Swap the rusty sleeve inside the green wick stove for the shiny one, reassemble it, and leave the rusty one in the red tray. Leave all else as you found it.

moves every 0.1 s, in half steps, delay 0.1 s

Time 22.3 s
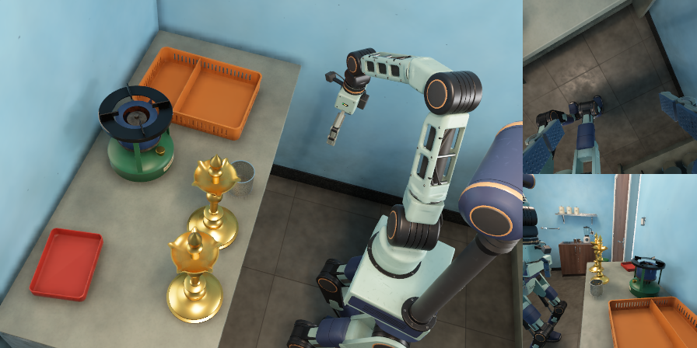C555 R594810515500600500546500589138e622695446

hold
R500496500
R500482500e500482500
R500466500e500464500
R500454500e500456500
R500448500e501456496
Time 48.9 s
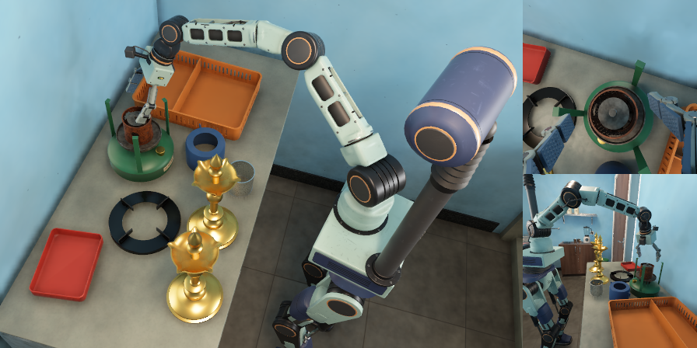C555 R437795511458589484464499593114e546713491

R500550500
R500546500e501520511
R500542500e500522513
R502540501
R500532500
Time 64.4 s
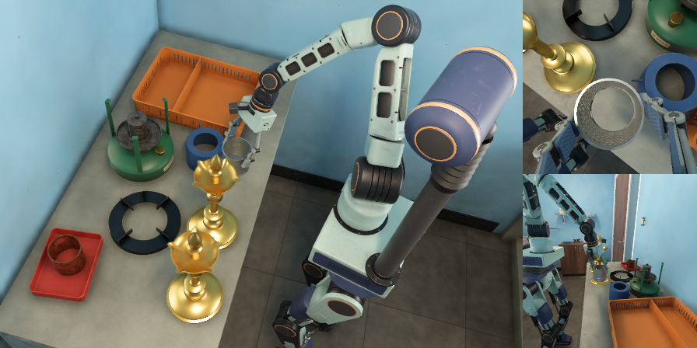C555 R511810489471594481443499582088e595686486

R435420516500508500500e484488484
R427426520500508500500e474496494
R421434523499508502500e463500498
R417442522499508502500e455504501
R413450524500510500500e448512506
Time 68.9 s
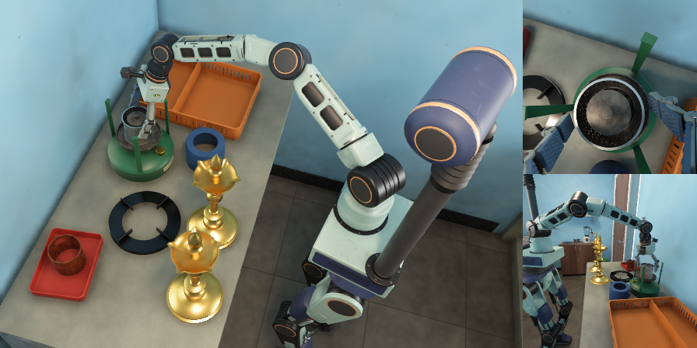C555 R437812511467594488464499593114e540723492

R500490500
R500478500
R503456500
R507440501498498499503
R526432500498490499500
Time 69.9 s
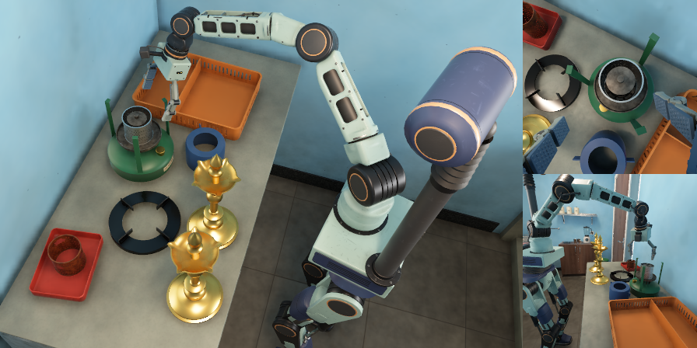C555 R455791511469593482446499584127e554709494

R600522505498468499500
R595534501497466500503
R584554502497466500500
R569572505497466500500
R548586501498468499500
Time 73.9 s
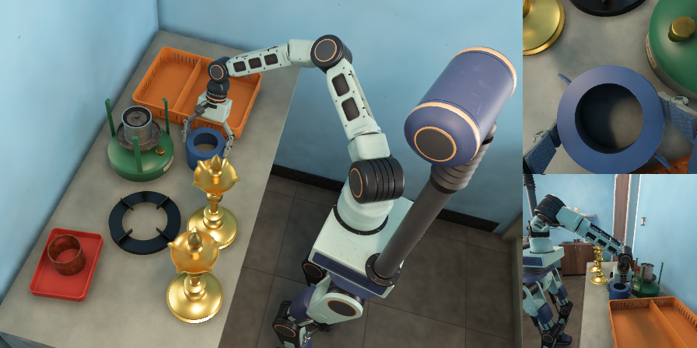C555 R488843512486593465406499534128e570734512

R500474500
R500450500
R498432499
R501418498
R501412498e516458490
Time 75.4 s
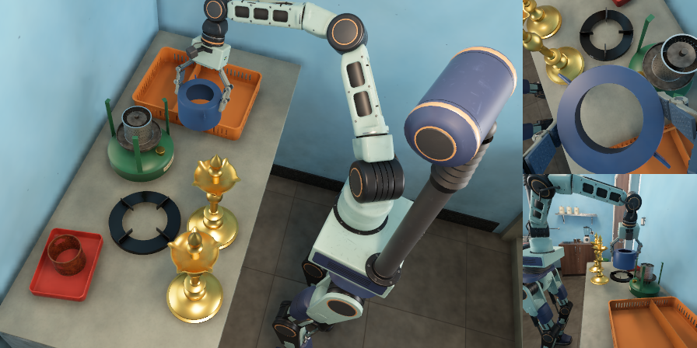C555 R482785512484593466409500542128e573707501

R420462496500536500500
R414470497502536501500e453506484
R410486495500536503500e450512485
R410498495500538503500e444514480
R410510495502536501500
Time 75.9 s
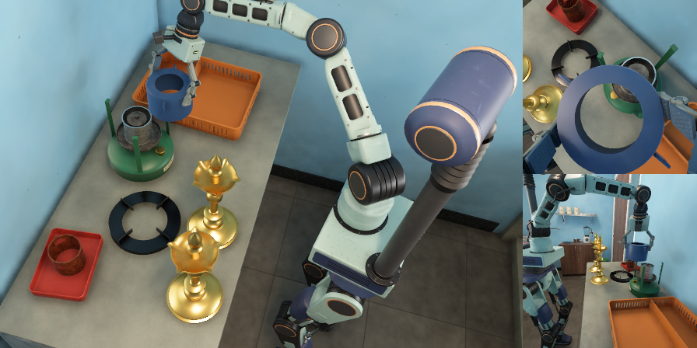C555 R457778511473593474431500573128e557709495

R410518495502536501500
R417520496502532501500
R434518498502526501500
R454512499500518503500
R473506501500512503500
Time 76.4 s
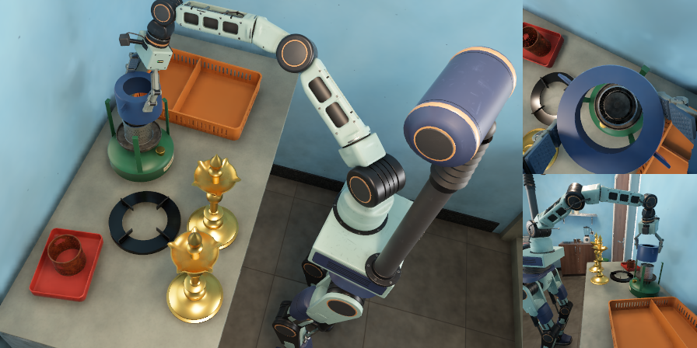C555 R437782510467593483453500588128e542716489

R489502501500506500500
hold
hold
hold
hold
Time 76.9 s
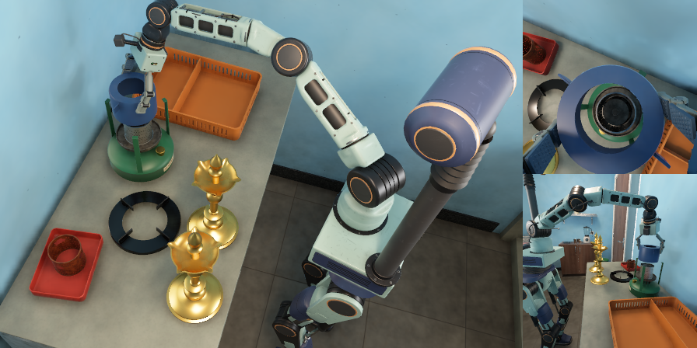C555 R435783510466593484456500590128e540717488

hold
R502508501
R500522503
R500544503
R500560503
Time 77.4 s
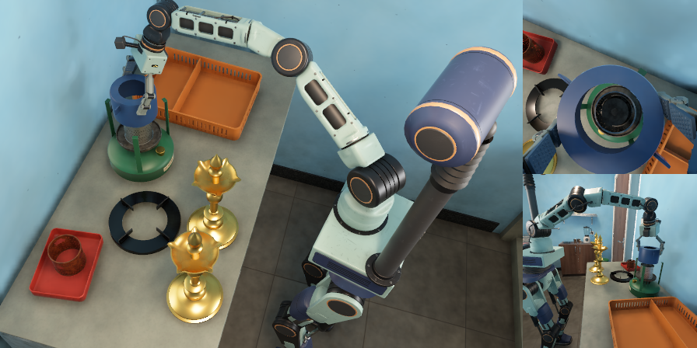C555 R435788511466593484456500590128e540718489

R502574501
R500580500
R500570500
R500560500
R500542500
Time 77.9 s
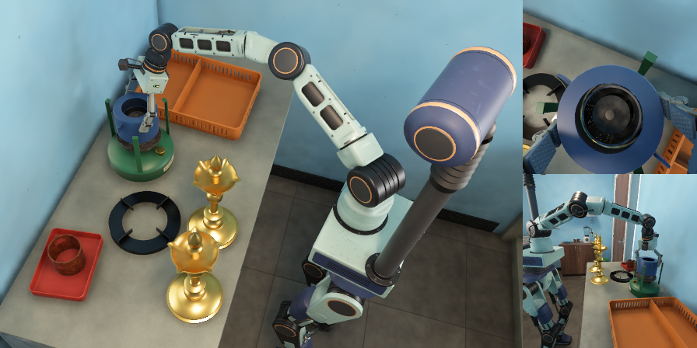C555 R436806511466593484455500590128e540724492

R501530498
R500520500
R502516501
hold
hold
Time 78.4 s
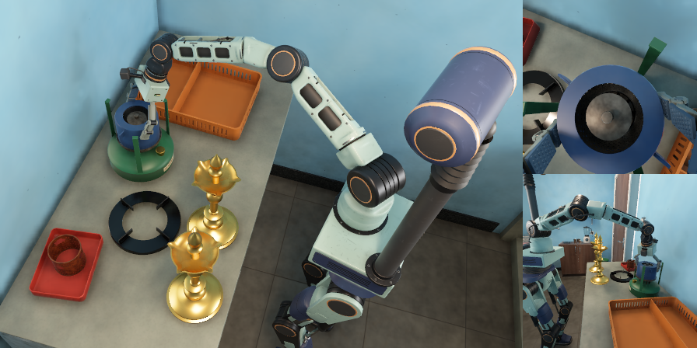C555 R435813511466593484455499590128e539727493

hold
hold
R500502500500500500510
hold
hold
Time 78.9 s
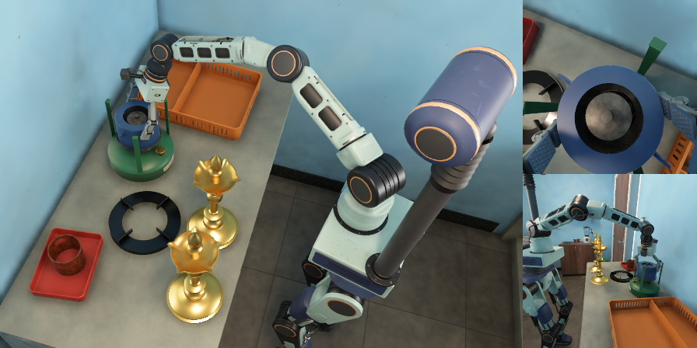C555 R436814511466593484455499590136e539727493

hold
hold
hold
R500488500e505498504
R501474498
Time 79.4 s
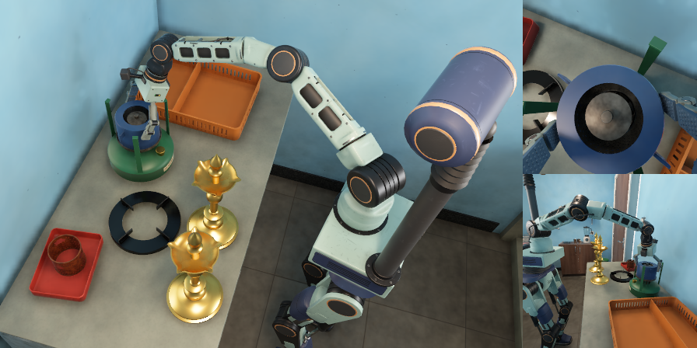C555 R436813511466593484455499590138e539727493

R501452498
R502432494
R501418483
R506420468500502497485
R509426442502506491500
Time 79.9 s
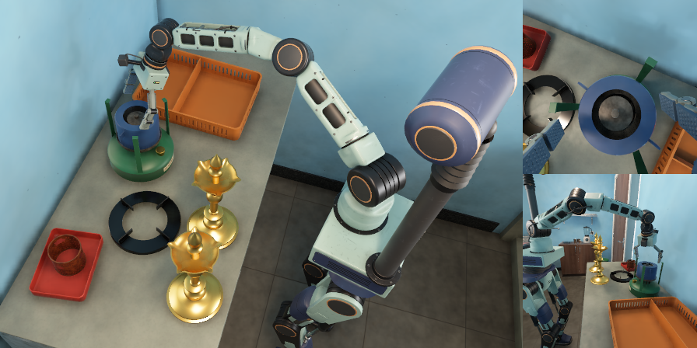C555 R436797509466593484456499590138e541720491

R512436419505510488471
R517454402506512487500
R518476398504514485476
R516502396503512487500e494464454
R518524398503512487486
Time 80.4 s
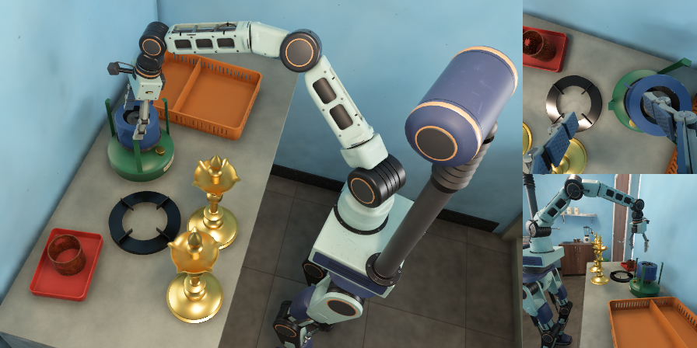C555 R440785485475596491466500594098e543702479

R517540402503510487500
R516550406503510487486
R514558408503512487500
R514562411503512487485
R515566413502510488500
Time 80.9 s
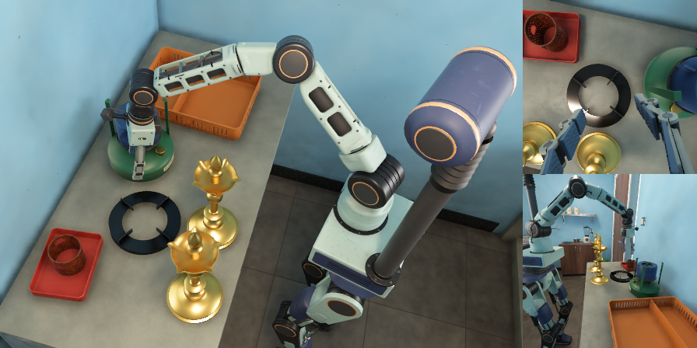C555 R444797458486599497477500597077e537698466

R515572416502510488491
R513576425503510490500
R512582429502508491500
R511586436502506494500e461540472
R510590444502504494500e461544475
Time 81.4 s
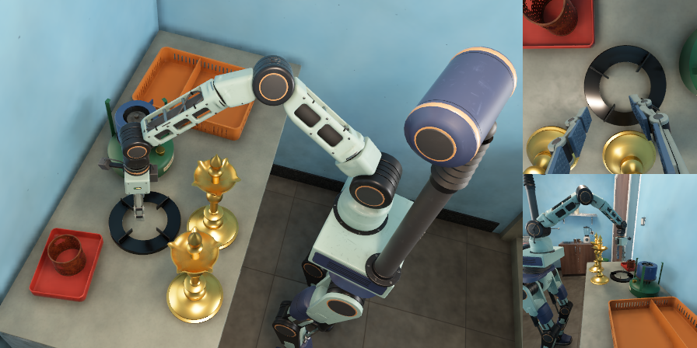C555 R447818437496600500486499599064e526705455

R508584452501504496500
R504574464500504497500
R504552477
R503532487500502500500
hold
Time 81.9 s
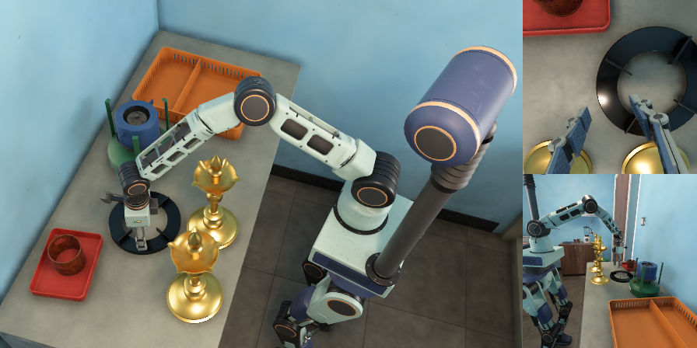C555 R449838427499600501489499599064e517716448

R500504500500500500500
R499500502
hold
hold
R500506500
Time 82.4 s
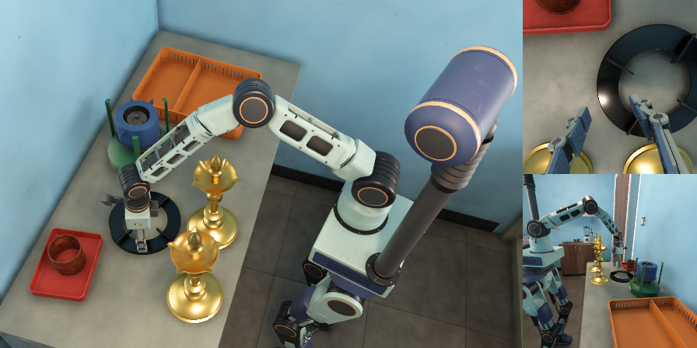C555 R449839427499600501489499599064e517716448

R500518500
R498536499
R500548500
R500550500
R500544500502500501500
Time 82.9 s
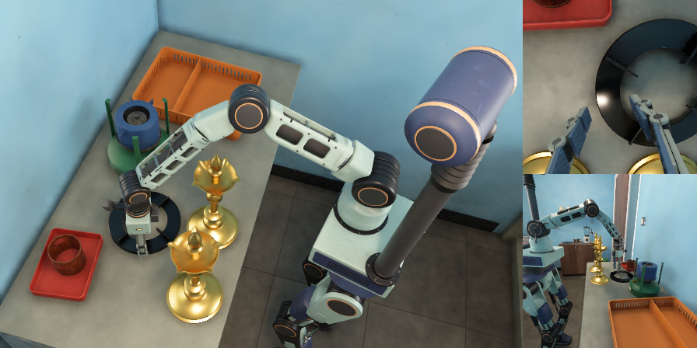C555 R449848427500600501489499599064e514723448

R500532500
R501522498
R500510500
hold
hold
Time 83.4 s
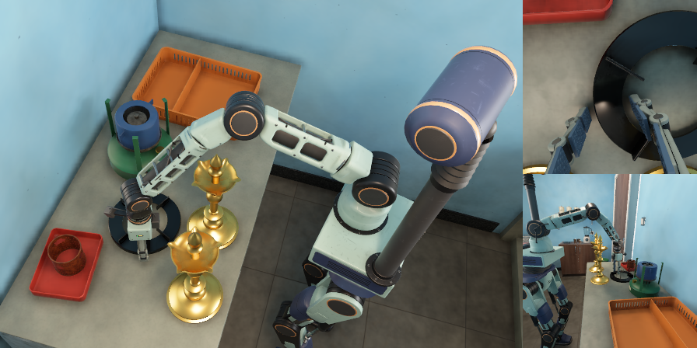C555 R449853427499600502489498599064e512726447

hold
hold
R500500500500500500460
R500500500500500500460
R500500500500500500460
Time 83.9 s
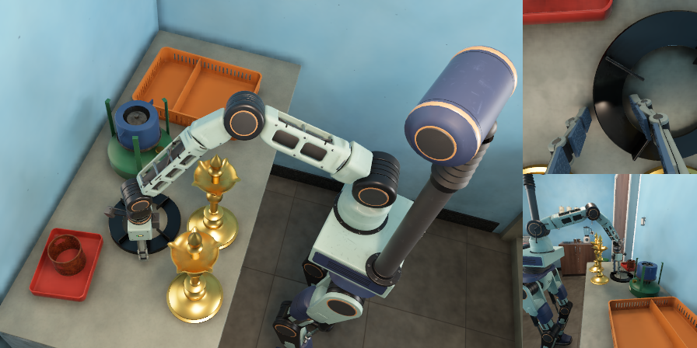C555 R449853427499600502489498599056e512726447

R500500500500500500460
R500500500500500500460
R500500500500500500490
R500500500500500500490
R500500500500500500490
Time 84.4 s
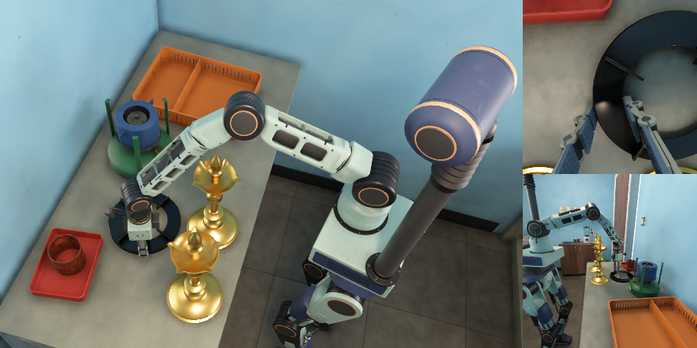C555 R449853427499600502489498599043e512726447

hold
hold
hold
hold
hold
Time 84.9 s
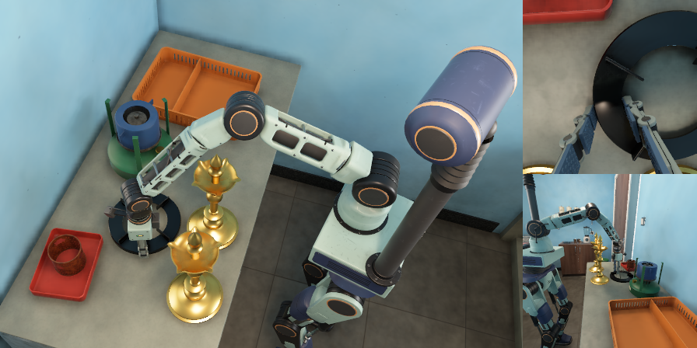C555 R449853427499600502489498599043e512726447

R500490500
R500474500
R499450502
R500428500
R500414500
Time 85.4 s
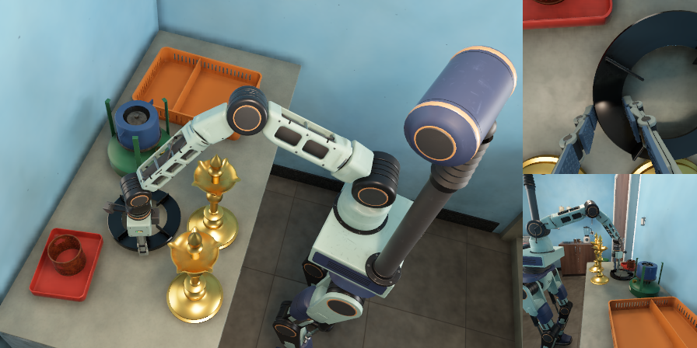C555 R449846427499600501489499599043e514722447

R500410500e526452506
R500410500
R500410500
R500410500
R500410500
